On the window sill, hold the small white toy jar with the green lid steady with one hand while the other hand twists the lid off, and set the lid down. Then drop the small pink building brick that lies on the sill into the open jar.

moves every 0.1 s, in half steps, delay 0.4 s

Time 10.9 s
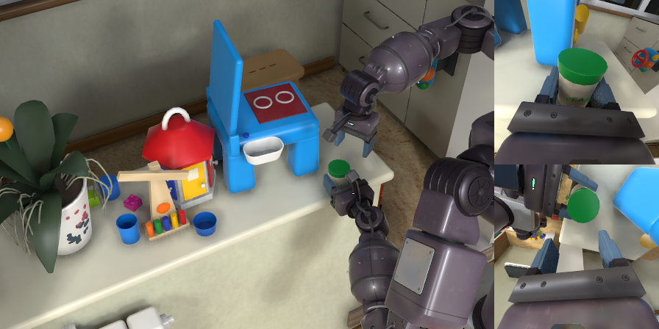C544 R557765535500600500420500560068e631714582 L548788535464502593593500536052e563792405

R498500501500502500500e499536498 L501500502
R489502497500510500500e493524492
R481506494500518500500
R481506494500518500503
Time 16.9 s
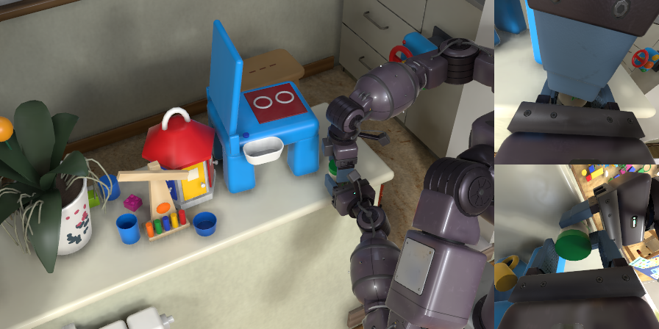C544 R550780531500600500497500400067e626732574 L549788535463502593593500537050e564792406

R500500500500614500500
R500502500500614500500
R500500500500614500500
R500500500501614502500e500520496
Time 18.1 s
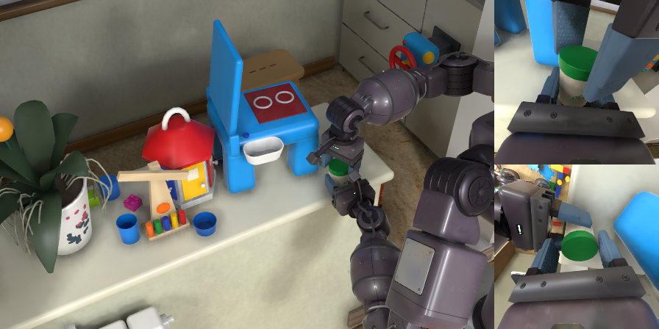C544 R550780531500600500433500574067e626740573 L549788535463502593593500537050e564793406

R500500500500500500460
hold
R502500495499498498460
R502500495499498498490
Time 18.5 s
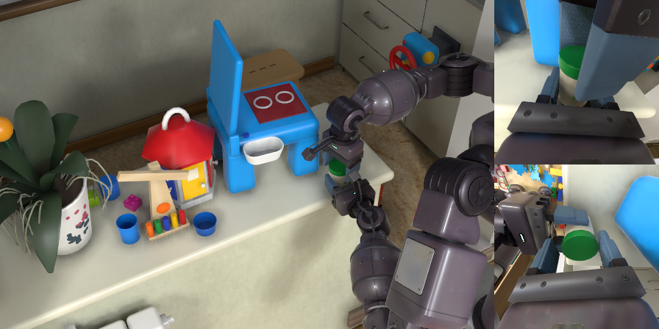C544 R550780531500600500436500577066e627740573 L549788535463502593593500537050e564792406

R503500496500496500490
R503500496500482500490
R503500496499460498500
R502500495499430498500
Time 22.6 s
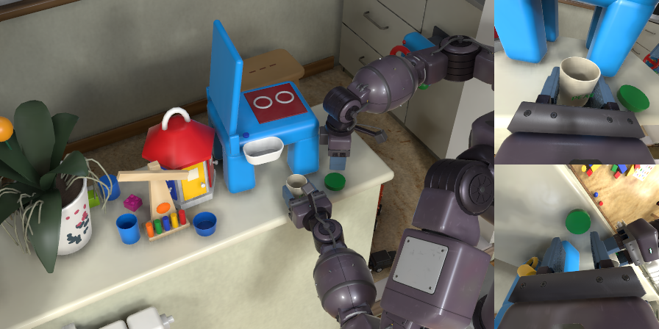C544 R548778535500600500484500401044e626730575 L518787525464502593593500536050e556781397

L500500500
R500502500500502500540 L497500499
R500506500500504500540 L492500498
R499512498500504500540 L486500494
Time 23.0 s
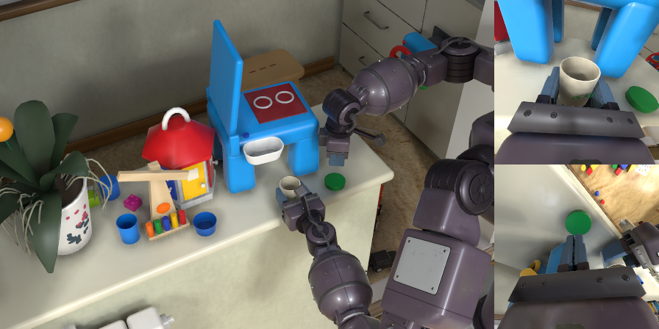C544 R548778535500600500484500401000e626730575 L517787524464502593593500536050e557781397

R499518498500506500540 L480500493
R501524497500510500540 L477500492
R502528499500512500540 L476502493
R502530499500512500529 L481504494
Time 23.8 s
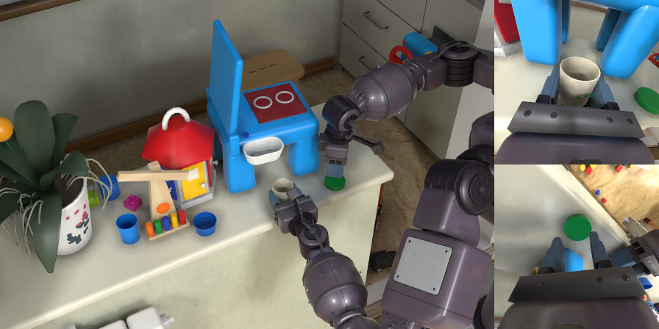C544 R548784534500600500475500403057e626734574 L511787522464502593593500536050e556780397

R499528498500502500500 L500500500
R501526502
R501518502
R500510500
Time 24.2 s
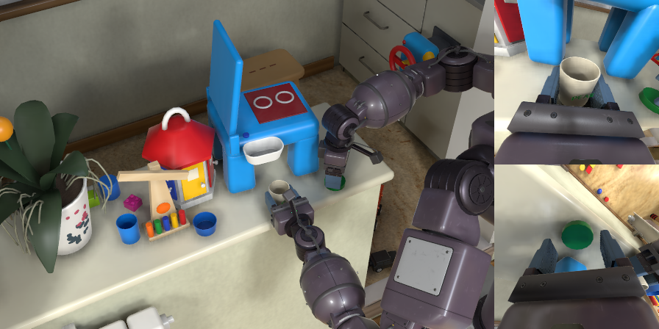C544 R548791534500600500469500405073e626737573 L510788522464502593593500536050e556780397

hold
hold
R500500500500500500460
R500500500500500500460
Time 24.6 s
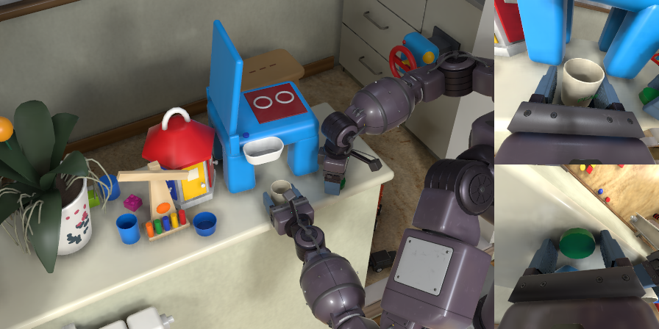C544 R548795534500600500469500405073e626739572 L510788522464502593593500536073e556780397

R500500500500500500460
hold
R500500500500500500460
R500500500500500500490
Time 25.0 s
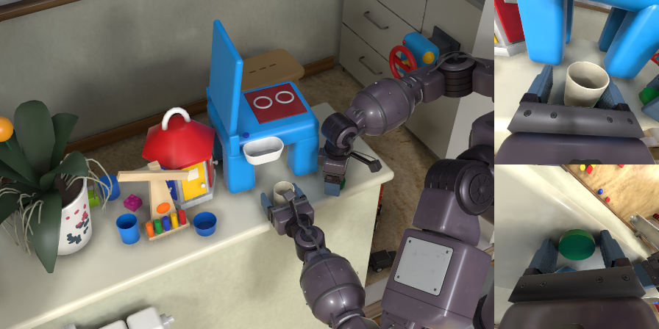C544 R548796534500600500469500405073e626739572 L510788522464502593593500536074e556780397

R500500500500500500490
R500500500500500500490
hold
hold
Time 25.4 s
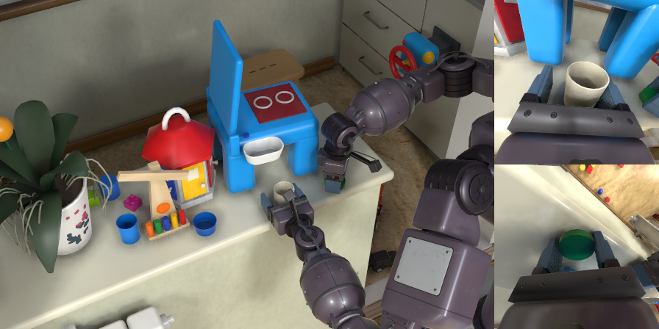C544 R548796534500600500469500405054e626739572 L510788522464502593593500536074e556780397

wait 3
R503496501 L503500496500500500503
R508492502500502500500 L506498494500500500505
R519486506500504500500 L511498487
R528484510500508500500 L515496478
R541488517500514500500 L518494465
R550494525500518500500 L516488457497502499500
R554498532500520500500 L505480450495506498500
R552500533500518500500e547512545 L490470448493510499497
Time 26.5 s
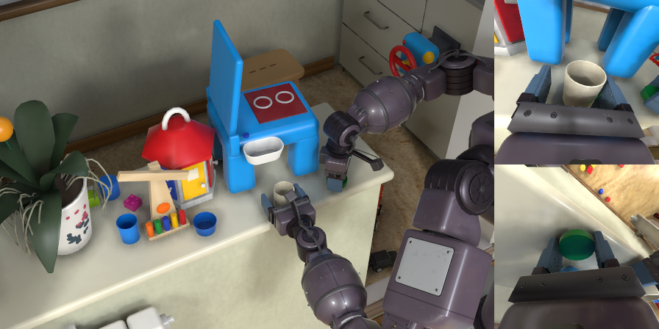C544 R550794535500600500467500406054e628738576 L512788520464502593593500536079e559780395

R545504533499514498500e543512538 L471458450489514497500
R536508533499508498500e537508530 L456448456486518496500
R522510529 L443440458484520495500
R514514517 L440438460482522496500
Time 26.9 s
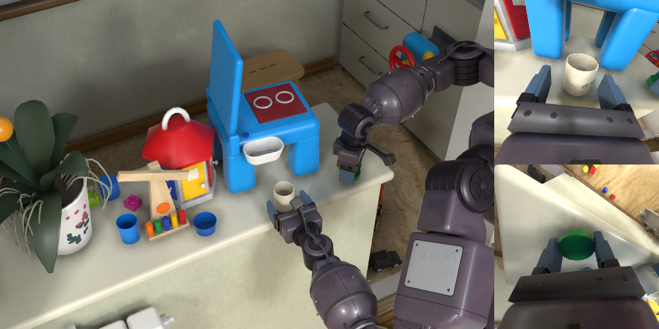C544 R561792541500600500455500411054e637739586 L514784511466505594594501534079e563771386

R507512508 L438432465478524498495
R502510504500500500518 L439430471478526501494
L441426479474528503500
L444426485472530504500
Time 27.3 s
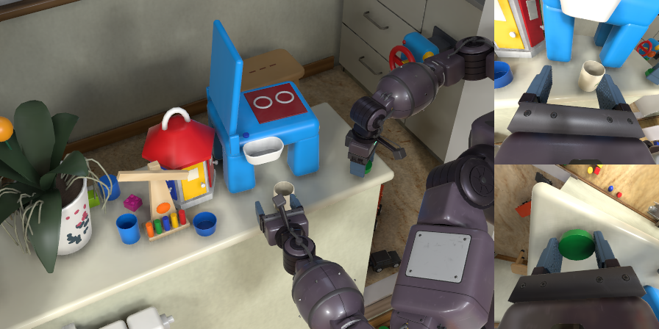C544 R567794547500600500451500413054e643740591 L505773501480516597598500520076e552746380

L447422490469532505500e451430535
L448422492467532506500e451466540
L445422491467532506500e448488546
L445422491467534506497e439492560
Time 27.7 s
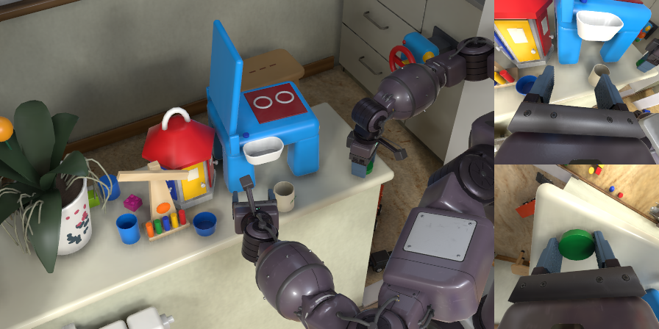C544 R568796547500600500451500413068e644741591 L492758495499533594600503500070e541723383

R500496500 L445424491465534507500e438470570
R499486503 L445426495465534510500
R503472501 L446430497465534514496
R504462500500502500500 L446438502466534521500
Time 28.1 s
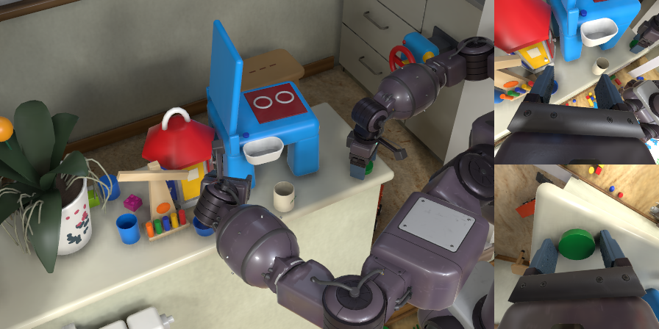C544 R568795547500600500451500413072e644741591 L481741493519555582597504475070e529718393

R507448501500508500500 L445446512466536525500
R513436502500512500503 L443452517468536529500
R522424504500518500500 L442456522467538531500
R528420505500522500500 L441458521466538534500
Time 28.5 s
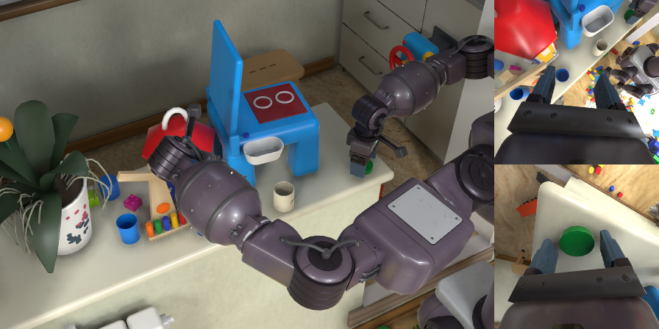C544 R568792547500600500450500413072e644738592 L469726492530575559587503451066e518706410

R531416506500524500500 L440460523467538536497
R533416507500526500500 L442462522469536535500
R533414507500526500500 L447464520473532530500
R533416507500526500500 L456470515477526524500
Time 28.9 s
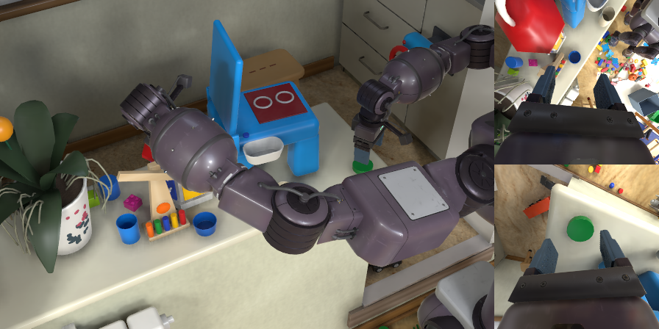C544 R571777548500600500442500419072e646730595 L457716495525592531570505429066e511694431

R531416506500526500500 L467480511483518518500
R531418506499526498500 L479488507489514513500
R528428505499522498500e521448509 L488494502
R522442504500518500500e522440506 L496498500497502504500
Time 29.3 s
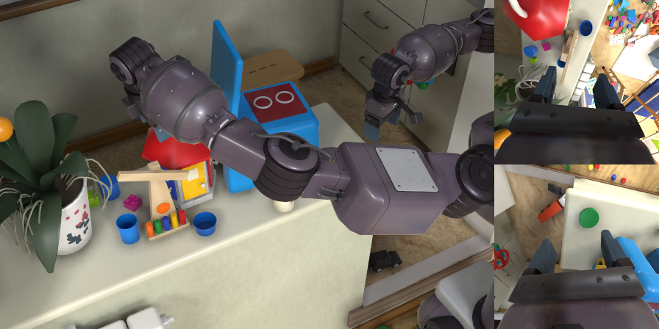C544 R578759550499600500428500431075e651721599 L446707500508599508550503414063e510687450

R515458503500512500500e518444504
R510472501500508500500e513458502
R504488500e507480501
hold
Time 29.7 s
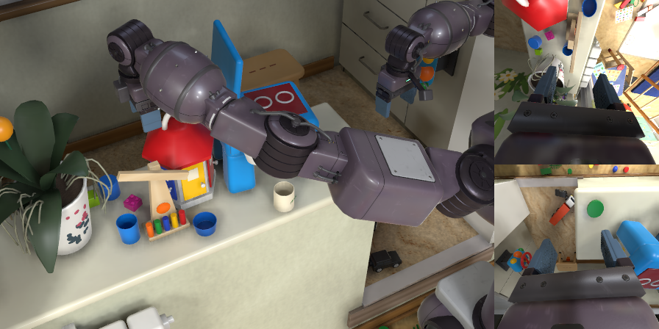C544 R585743551500600500417500445075e656709602 L442705501501600500543500410063e510685455

hold
R500500500
hold
hold
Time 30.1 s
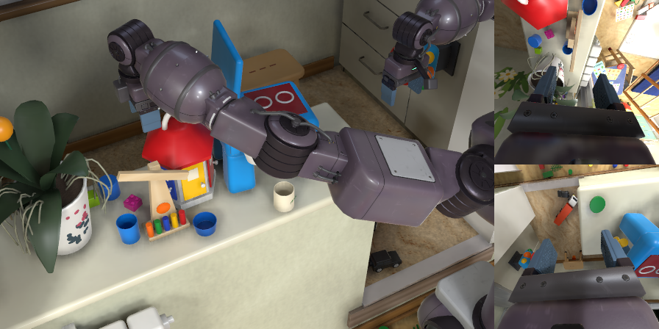C544 R587738551500600500414500449075e658704602 L442705501500600500543500410063e510685454

R500506500 L498506501
R499520503499500498500e491530512 L496522505499500498500e498508505
R497540504496500497500e481560524 L496540509496500497500e491528505
R495556507e474580532 L494554510e484552495
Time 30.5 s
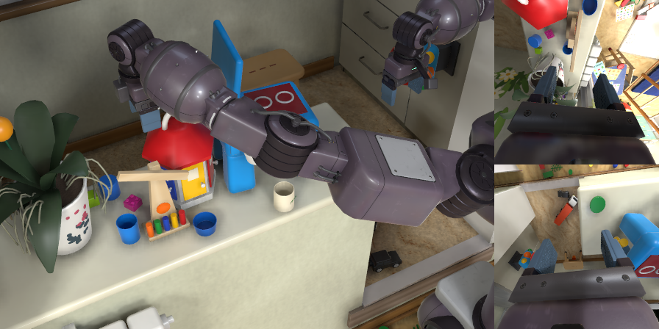C544 R587738551500600500414500449075e658704602 L442705501500600500543500410063e510685454

R495558507497502499500e473580530 L496566505496500497500e479570486
R501552497e472574529 L498568492495498498500e475580488
R501542497e473564526 L500556496495498498500e474586494
R498540501e470562525 L497548515499502498500e475584509
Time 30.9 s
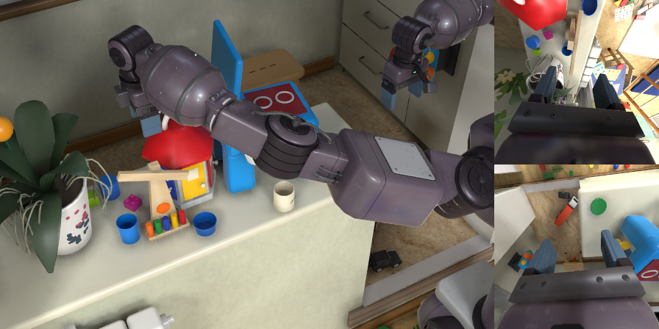C544 R586745552501600498414500449075e654715606 L441711502501600498544498410063e508691455

R498540501e469562526 L491564530495502496500e477574528
R501540497e468564524 L486590537488500495500e478564544
R501538497e467564522 L485602535485500492500e477562546
R501534497503500501500e465560519 L485598531485500492500e479562545
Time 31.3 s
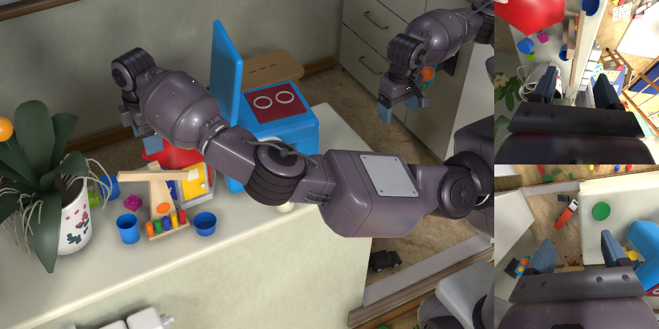C544 R586755552501600497414500450075e649730612 L441725502502600495544494410063e503708454

R503524496e463552515 L488578525487500493500e479564536
R502510495504498503500e469536510 L491558514e484558520
R496504500
hold
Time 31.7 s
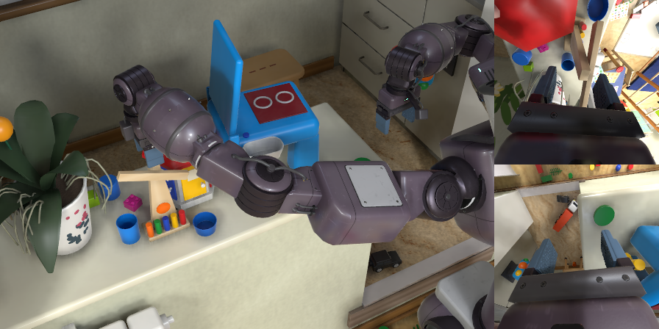C544 R586764552501600498414500450075e641743616 L438744510506599486543485411063e498721463

R494504501 L492508502500500500500
R493506504
hold
L500508496
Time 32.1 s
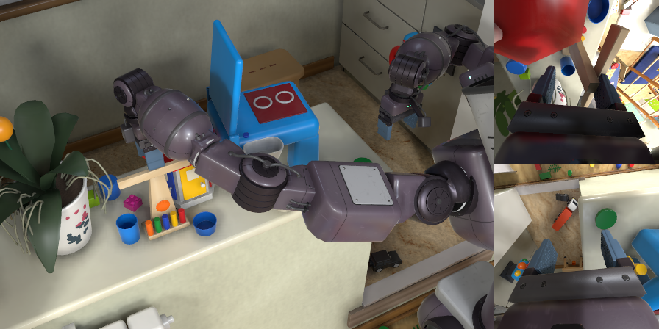C544 R587766551499600500414499449075e638748617 L437746512509597478541476412065e497724470

hold
hold
L497508504503500501503
L498508501
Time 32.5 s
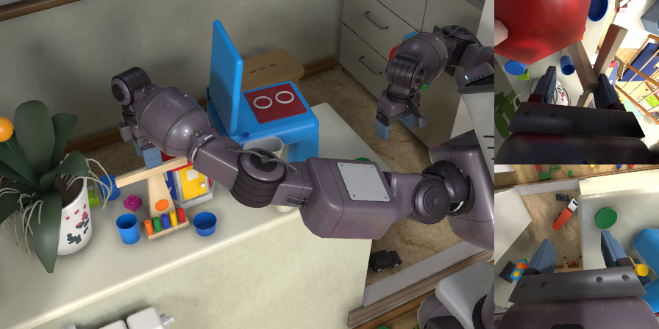C544 R587766552500600500414500449075e638748618 L437746512510597476541474412063e497724470

hold
hold
hold
hold
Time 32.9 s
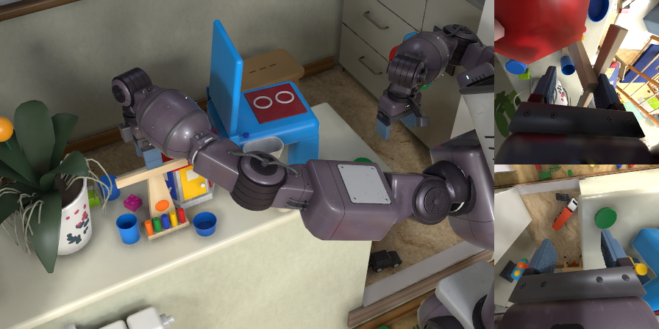C544 R587766552500600500414500449075e638748617 L437746512509597478541476412063e497724470

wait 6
L498506501
L497506499e499498494
L496506497503500501500e501496493
L495502496e498508492
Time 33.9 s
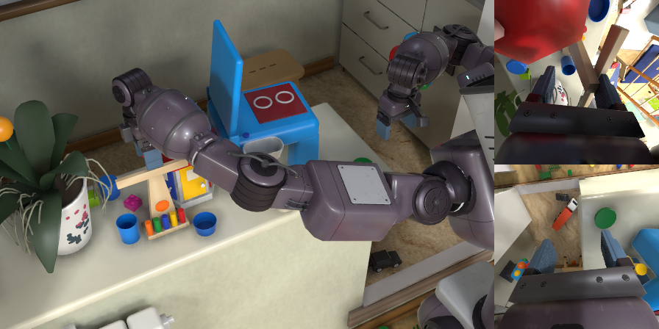C544 R587766552500600500414500449075e638748617 L437746512509597478541476412066e497724470

L496502493503500501500e496510493
L496500493503500501500e498506496
R500500500e502496499 L497496490504500503500e514460488
Re498504501 L499492485505500502500
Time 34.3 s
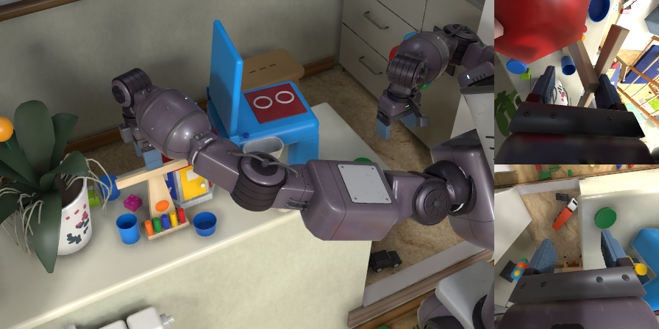C544 R587766551500600500414500449075e638747617 L436746511509597479541477412066e497724469

L499486482509498504500
L500484466514496504500
L506480449520494507500
L514476438525492509500
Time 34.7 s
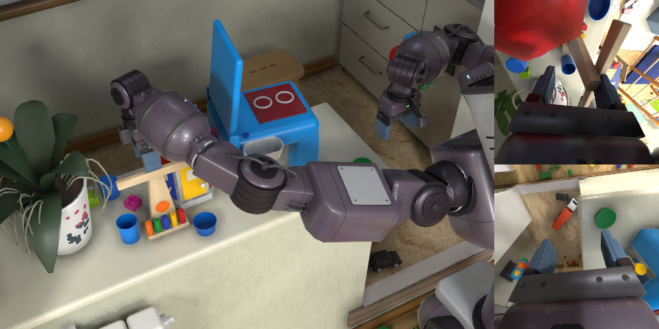C544 R587766551500600500414500449075e638747617 L436746512508598479540478411066e498723469

L522480436530490509500
L522488440530490509500
L520494453523492506500
L514496475513496502500
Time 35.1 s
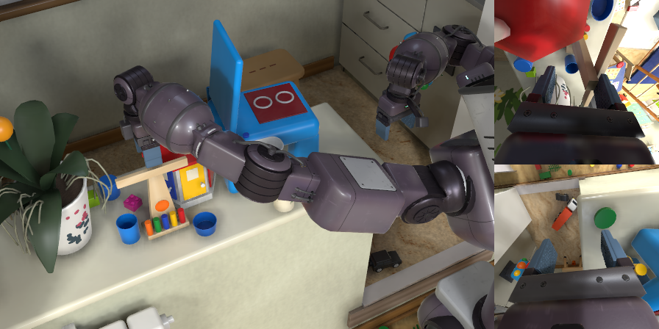C544 R587766551500600500414500449075e638748617 L437743512504599485539484409066e502712466

hold
L498506501500500500500
hold
hold
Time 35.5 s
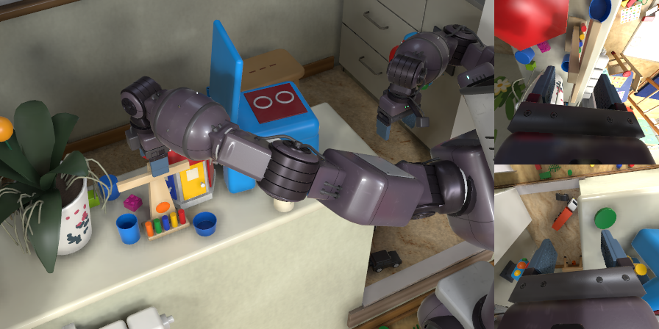C544 R587766551499600500414500449075e638748617 L442740503500600501544501410066e512702454

hold
hold
hold
hold
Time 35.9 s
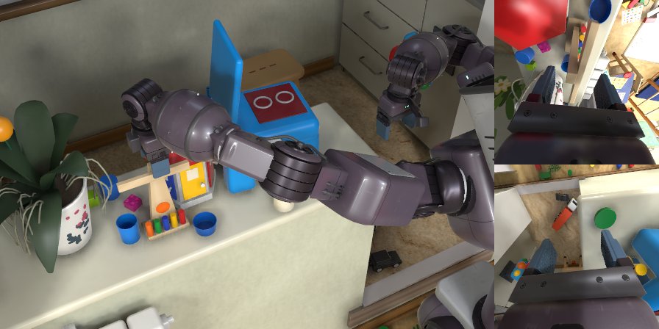C544 R587766551500600500414500449075e638748617 L442740503500600501544501410066e513701454

L508502502503500496495
L516508505502500492488
L527512508506500486500
L537516510508502482493
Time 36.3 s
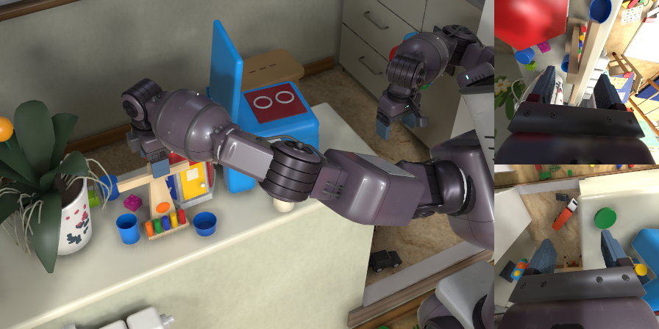C544 R587766551500600500414500449075e638748617 L441741503500600501544501410066e513702454

L538520511508502482500
L531524511506500486500
L520526507502500492500
L511526503
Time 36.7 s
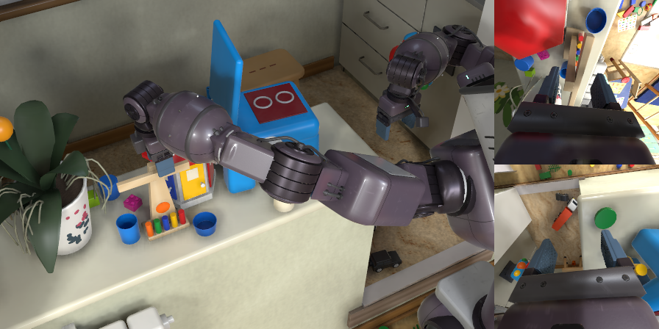C544 R587766552500600500414500449075e638748617 L447743505509599505543501410051e513702452

L505518502
L504512503
L501506502
hold
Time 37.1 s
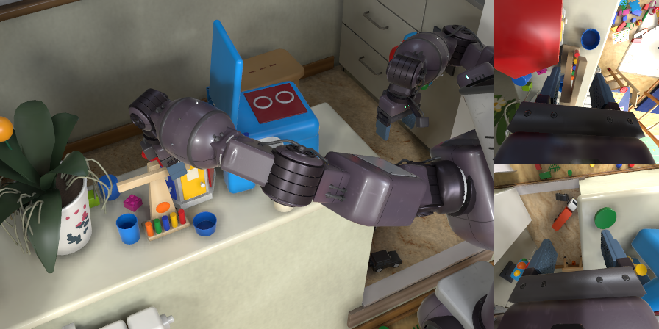C544 R587766552500600500414500449075e638748617 L452748506515599507543500410051e514702451

L500500500500500500460
L500500500500500500460
L500500500500500500460
hold
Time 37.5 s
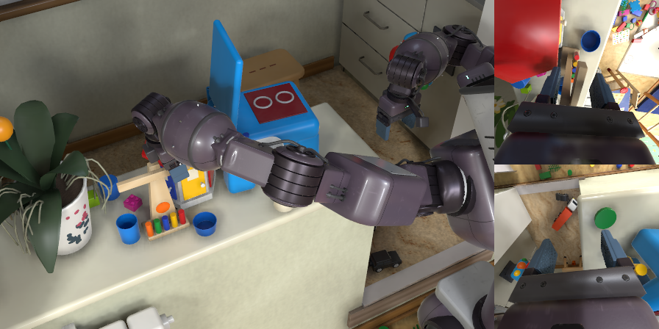C544 R587766552500600500414500449075e638748617 L452750507516599507543500410051e514702451

L500500500500500500460
L500500500500500500467
hold
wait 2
L500502500497500504500
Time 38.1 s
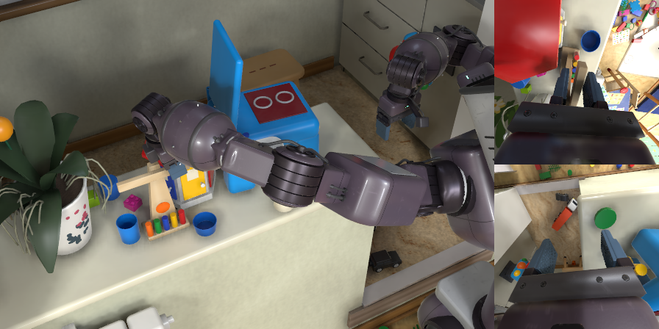C544 R587766552500600500414500449075e638748617 L452750507516599507543500410013e514702451

L499504498496500509500
L497508499492500515500
L495510498489500522500
L495512498488500525500
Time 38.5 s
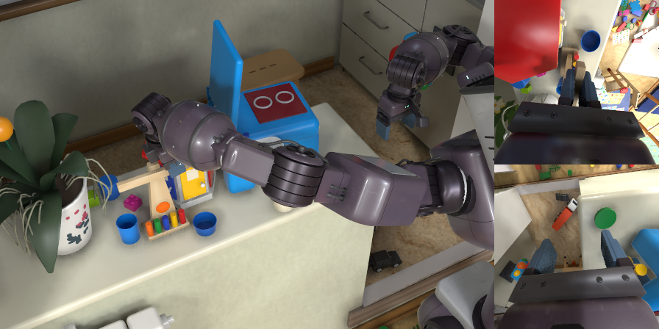C544 R587766552500600500414500449075e638748617 L452750507515599507543500410012e514702451

L495512498488500525500
L495512498486500525500
L495512498488500525500
L496510497490500519500
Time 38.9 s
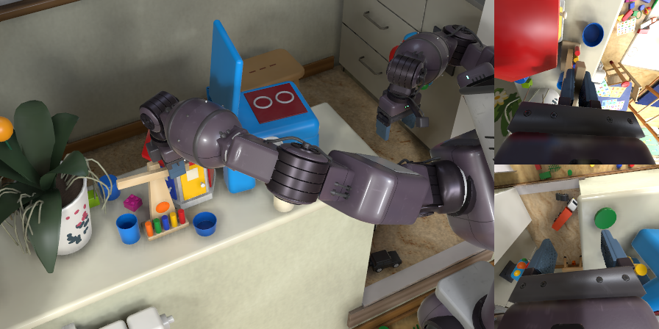C544 R587766552500600500414500449075e638748617 L452752506502600501543500410012e517699450

L497508499493500513500
hold
hold
hold
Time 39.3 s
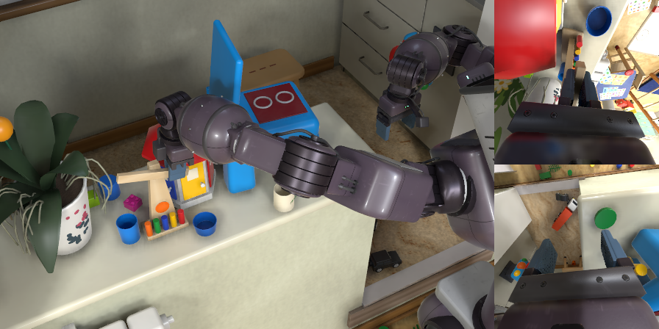C544 R587766552500600500414500449075e638748617 L451753506486599494543500410012e520695451

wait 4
L499500498
L500498496
L502494487
L506490478e514496483
L509490470499500503500e514502472
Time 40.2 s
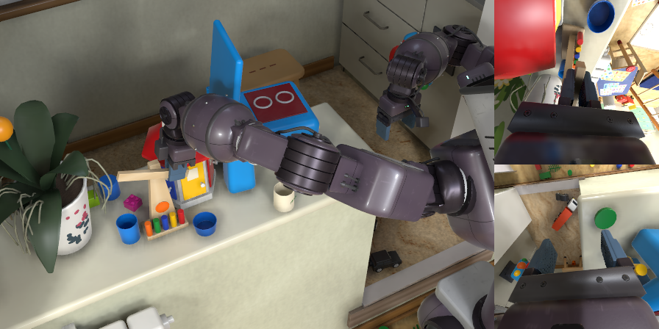C544 R587766552500600500414500449075e638748617 L451754506484598492543500410012e520694451

L509496466e513508466
L504500466e513506473
L502502470
L500504479
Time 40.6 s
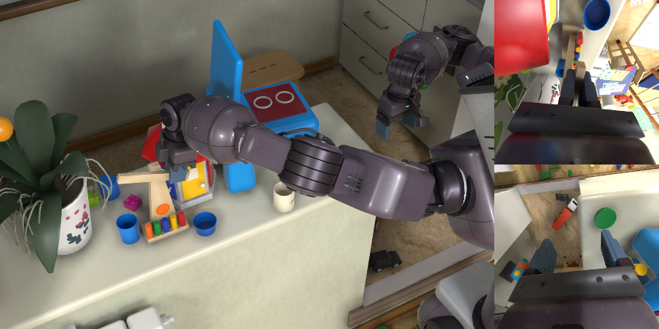C544 R587766552500600500414500449075e638748617 L452752502483598492543500410012e522694447

L498504488500500500531
hold
L499500498
hold
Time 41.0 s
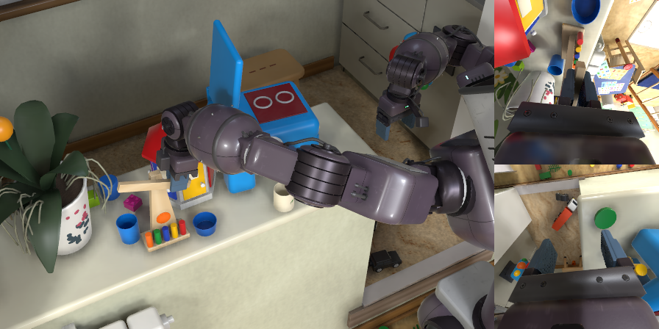C544 R587766552500600500414500449075e638748617 L452753496483598492543500410012e525694443

hold
hold
hold
hold
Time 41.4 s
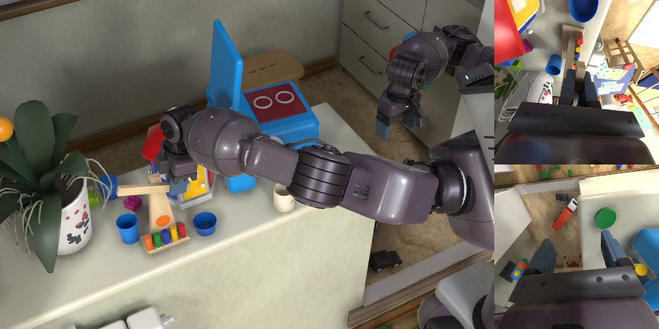C544 R587766552500600500414500449075e638748617 L452753495483598492543500410023e525695443

hold
hold
L501494502
L504484503
L504470503500498500500e498506492
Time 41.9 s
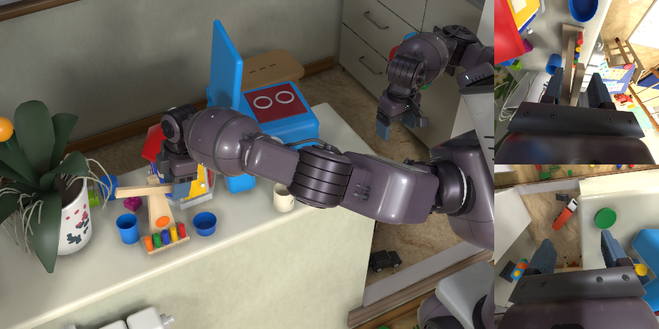C544 R587766552500600500414500449075e638748617 L452753495483598492543500410043e525695443

L503460505501494497500e492516489
L495456512505486493500e483516502
L487456518508474489504
L478460523512460484500
L472468524516450483506
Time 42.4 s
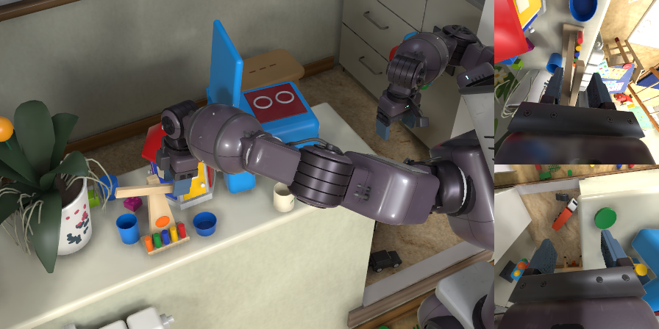C544 R587766552500600500414500449075e638748617 L453749496483598492544500410043e525696442

L468480524516444487500
L469492526516438491506
L472498524515436494500
L475502520512434498500
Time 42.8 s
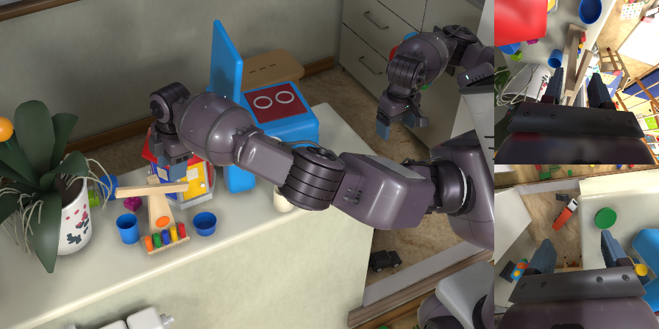C544 R587766552500600500414500449075e638748617 L450740499494600496563501422043e518699447

L476506520511434499500
L478508519512434501503
L476506520512434501500
L475506518512434501500
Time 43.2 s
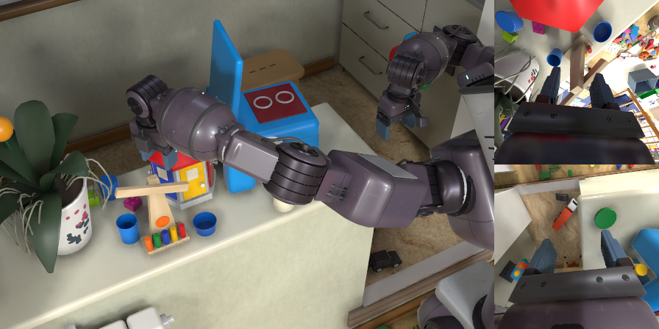C544 R587766552500600500414500449075e638748617 L443738504500600506591502458051e513701453

L475508518513436500500
L474512519513436500503
L473520517513438502500e492506507
L470532516511442503500
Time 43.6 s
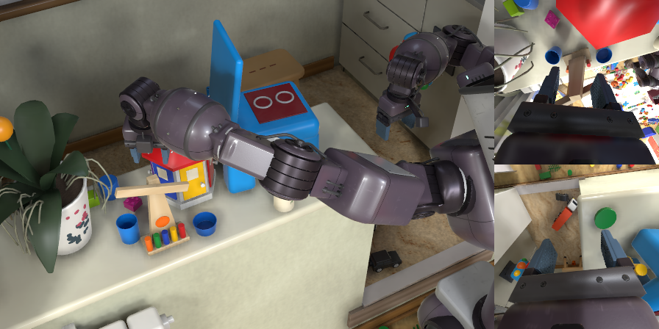C544 R587766552500600500414500449075e638748617 L438739509496599513600503506054e512701456

L468546513510446506500
L465554512509450509500
L469554510509456509500
L474548507509462509500
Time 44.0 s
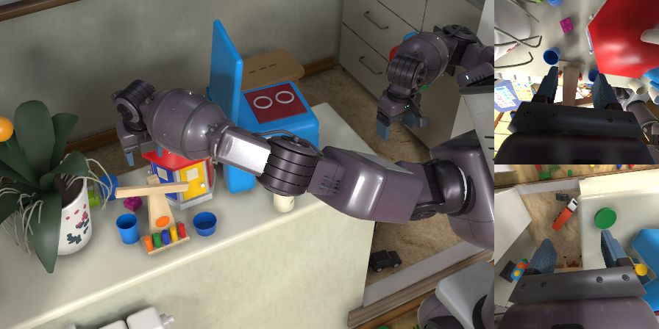C544 R587766552500600500414500449075e638748617 L433743512488598518587501550057e511702458

L480536504506474506500
L488522502502484504500
L494510501501492502500
hold
